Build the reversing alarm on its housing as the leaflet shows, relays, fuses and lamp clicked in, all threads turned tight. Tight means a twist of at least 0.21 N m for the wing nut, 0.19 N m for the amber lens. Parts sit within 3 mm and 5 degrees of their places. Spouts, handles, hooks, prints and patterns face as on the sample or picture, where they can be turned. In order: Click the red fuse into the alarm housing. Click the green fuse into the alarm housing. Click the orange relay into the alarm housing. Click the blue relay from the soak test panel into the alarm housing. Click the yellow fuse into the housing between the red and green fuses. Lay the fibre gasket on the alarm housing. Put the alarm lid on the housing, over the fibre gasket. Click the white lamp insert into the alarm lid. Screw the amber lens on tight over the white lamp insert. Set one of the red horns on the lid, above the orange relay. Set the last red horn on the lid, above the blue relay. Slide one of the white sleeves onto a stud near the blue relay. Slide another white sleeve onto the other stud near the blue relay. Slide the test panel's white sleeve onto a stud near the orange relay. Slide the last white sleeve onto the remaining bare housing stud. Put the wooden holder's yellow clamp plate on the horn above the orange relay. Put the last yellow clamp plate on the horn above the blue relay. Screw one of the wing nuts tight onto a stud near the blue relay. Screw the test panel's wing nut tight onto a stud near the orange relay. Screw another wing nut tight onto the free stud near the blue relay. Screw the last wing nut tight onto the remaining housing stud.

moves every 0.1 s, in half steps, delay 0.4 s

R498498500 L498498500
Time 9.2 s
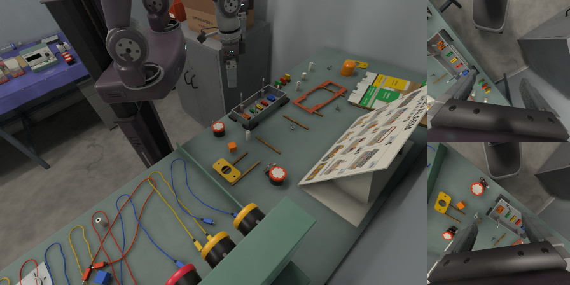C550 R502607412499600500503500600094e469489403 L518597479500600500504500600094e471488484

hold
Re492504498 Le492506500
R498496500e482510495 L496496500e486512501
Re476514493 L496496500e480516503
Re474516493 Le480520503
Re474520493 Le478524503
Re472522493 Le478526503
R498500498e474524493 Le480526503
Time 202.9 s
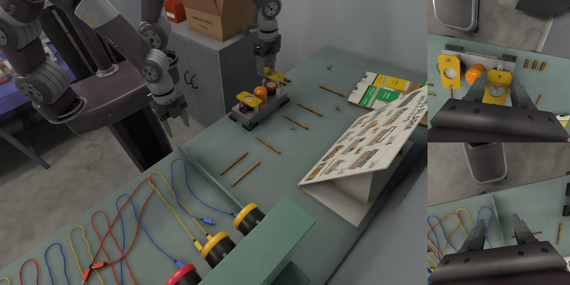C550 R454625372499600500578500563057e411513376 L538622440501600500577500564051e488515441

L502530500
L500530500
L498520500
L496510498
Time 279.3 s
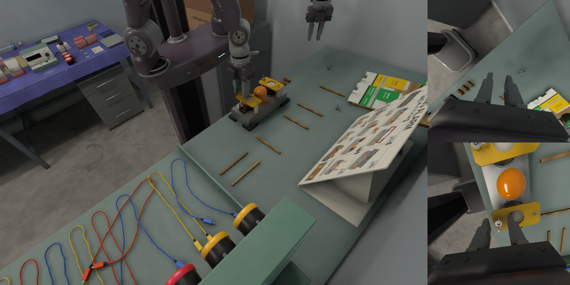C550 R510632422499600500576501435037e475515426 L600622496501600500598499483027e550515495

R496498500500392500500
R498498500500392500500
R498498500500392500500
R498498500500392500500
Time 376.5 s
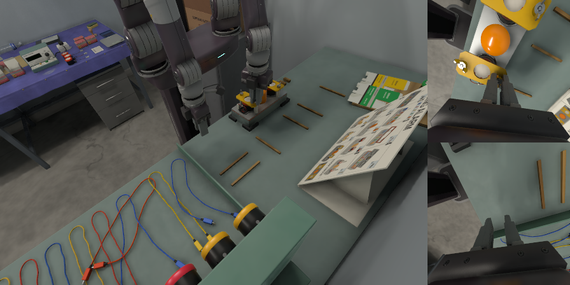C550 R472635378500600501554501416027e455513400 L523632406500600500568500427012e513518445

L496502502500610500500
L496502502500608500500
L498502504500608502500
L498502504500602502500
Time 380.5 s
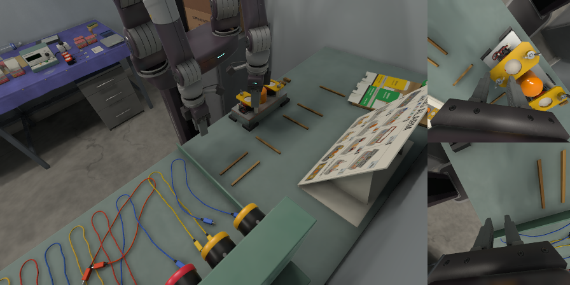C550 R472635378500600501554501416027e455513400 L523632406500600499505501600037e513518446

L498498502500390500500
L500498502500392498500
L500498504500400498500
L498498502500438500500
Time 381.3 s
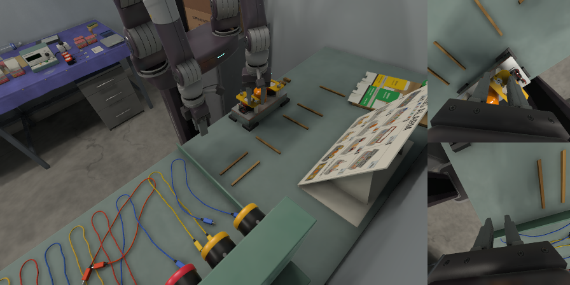C550 R472635378500600501554501416027e455513400 L523632406501600500400501504037e513518446

hold
L498500504
L498500504500508500500
L498502504500544500500
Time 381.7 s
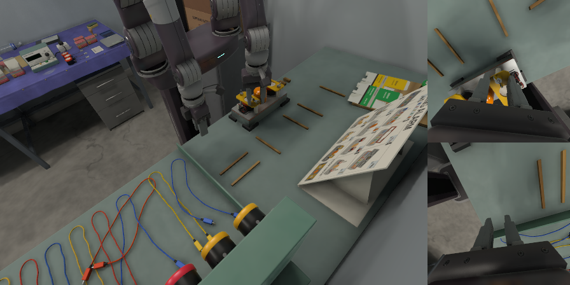C550 R472635378500600501554501416027e455513400 L523632406501600500400501500024e513518445

L498502504500582500500
L500502504500598500500
L500502504500600500500
L500502504500602500500
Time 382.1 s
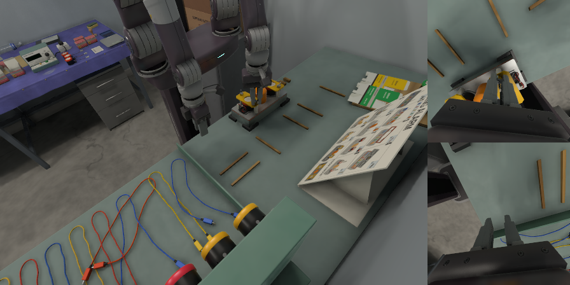C550 R472635378500600501554501416027e455513400 L523632406501600499400501507012e513517446

L500502502500604502500
L500502502500602502500
L500502502500604500500
L500502502500602500500
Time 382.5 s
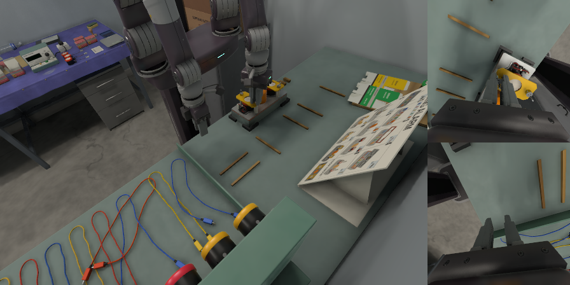C550 R472635378500600501554501416027e455513400 L523632406501600499430501571012e513517446

L500502502500602500500
L500502500500602500500
L500502500500602500500
L500502500500602500500
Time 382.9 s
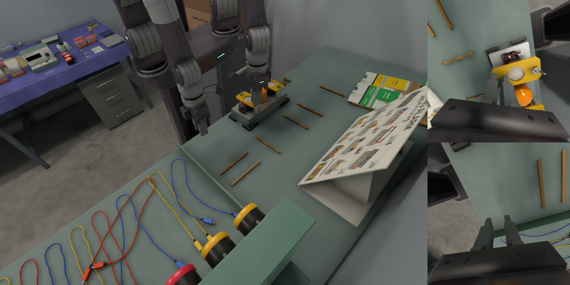C550 R472635378500600501554501416027e455513400 L523632406500600499500501600012e513518446

L498502500500604500500
L498502500500604500500
L498502500500602500500
L498502500500602500500
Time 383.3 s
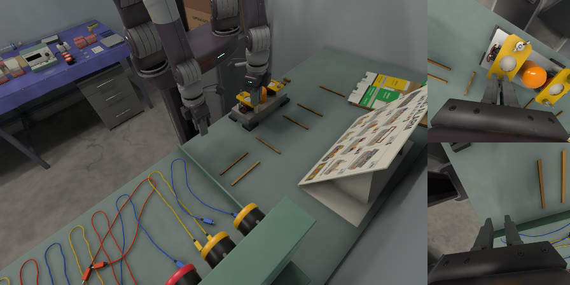C550 R472635378500600501554501416027e455513400 L523632406500600499569501572012e514518445

L498502500500602500500
L496502500500602500500
L496502500500602500500
L496502500500602500500
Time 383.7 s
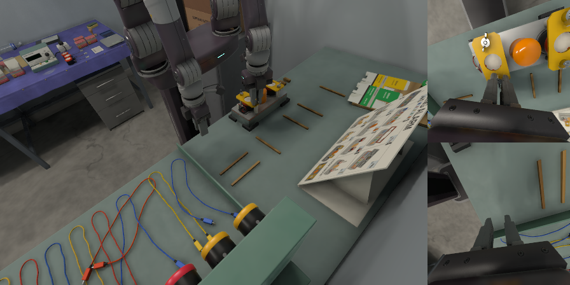C550 R472635378500600501554501416027e455513400 L523632406500600500600500503012e514518445

L496502502500604500500
L496502502500604500500
L496502502500598500500
L496502502500562500500
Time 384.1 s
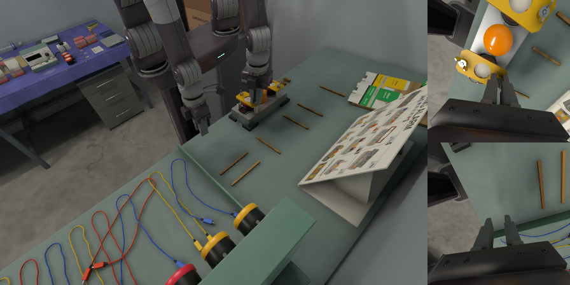C550 R472635378500600501554501416027e455513400 L523632406500600500574500433012e513518445

L496502502500526500500
hold
hold
L496502502500506500514
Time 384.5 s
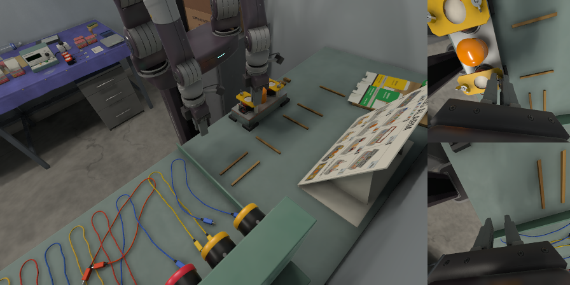C550 R472635378500600501554501416027e455513400 L523632406501600500514500401013e513518445

hold
hold
hold
hold
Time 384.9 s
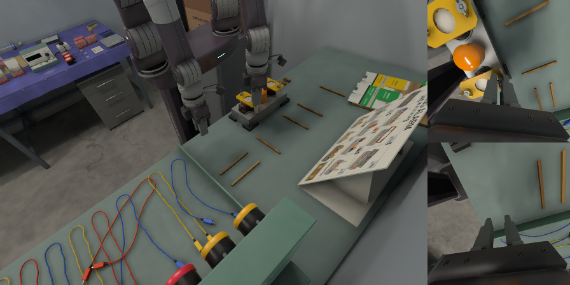C550 R472635378500600501554501416027e455513400 L523632406501600500510500400013e513518445

hold
hold
L498480502
L500462504500498500504
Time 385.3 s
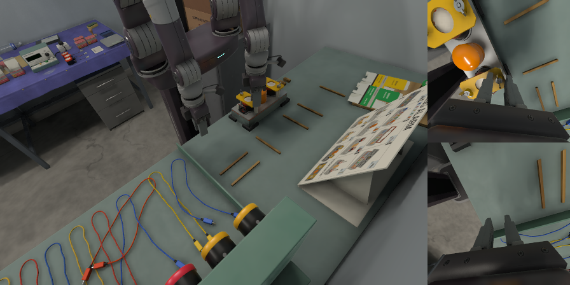C550 R472635378500600501554501416027e455513400 L523632406501600500508500400027e513518445

L511450518500494500500
L522448535500486500512
L541458560500476500500
L558474581500466500512
L564482593500462500500
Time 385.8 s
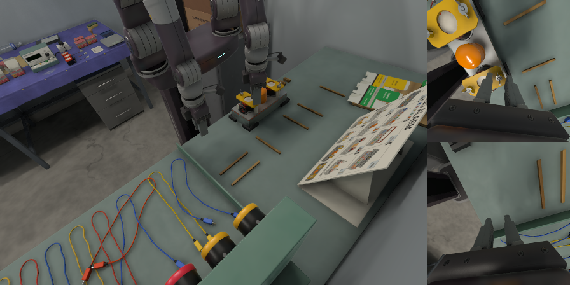C550 R472635378500600501554501416027e455513400 L523627406501600500509500400031e513514450

L567482597502460500512
L567480597502460500500
L564480593502462500510
L560482587502464498500
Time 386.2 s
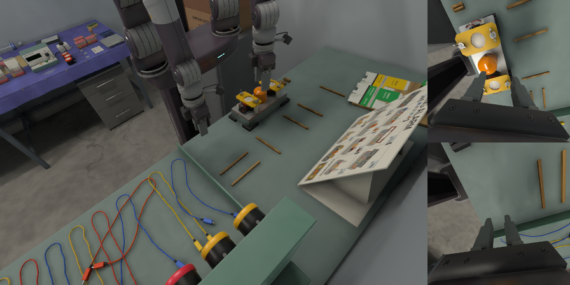C550 R472635378500600501554501416027e455513400 L533619420501600499529499404055e516507463

L554486578502468498504
L539488558502476498500
L524492539502484498500
L511496520
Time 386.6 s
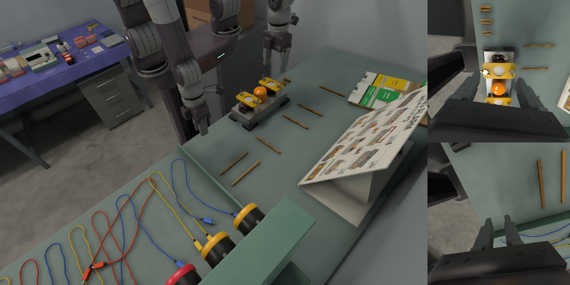C550 R472635378500600501554501416027e455513400 L548615441500600499555499417077e520503475

L504498506502498500500
hold
hold
hold
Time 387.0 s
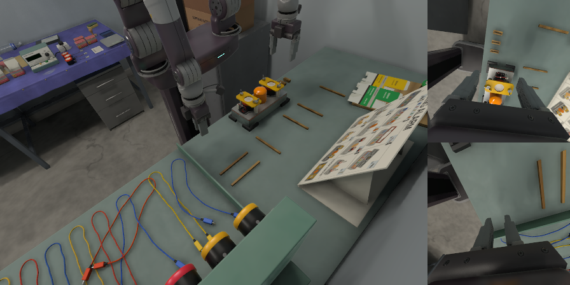C550 R472635378500600501554501416027e455513400 L555613452500600499568499426081e520502479

hold
hold
hold
hold
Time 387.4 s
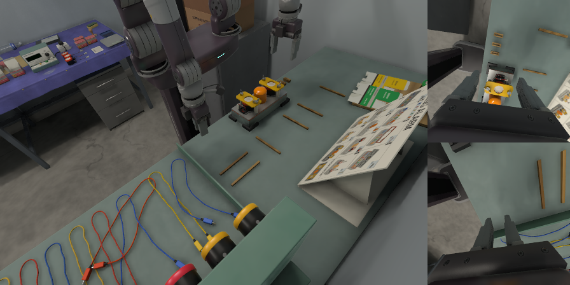C550 R472635378500600501554501416027e455513400 L556613452500600500568500427081e521502479

hold
hold
hold
L498498502
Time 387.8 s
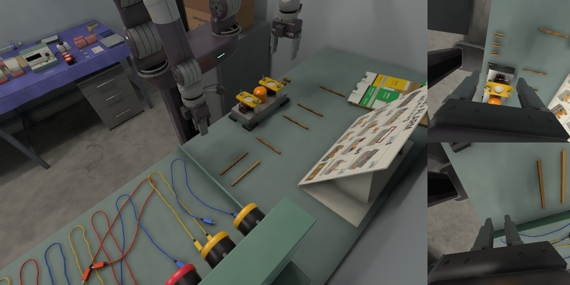C550 R472635378500600501554501416027e455513400 L556613452500600500568500427081e521502479

hold
hold
hold
hold
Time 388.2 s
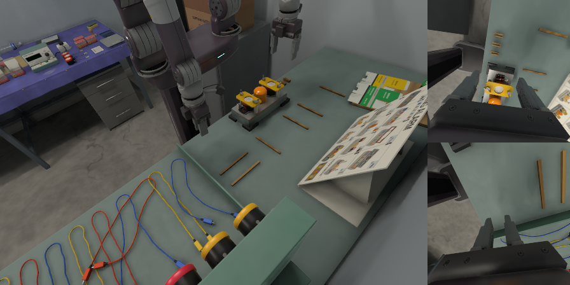C550 R472635378500600501554501416027e455513400 L556613452500600500568500427081e521502479

done
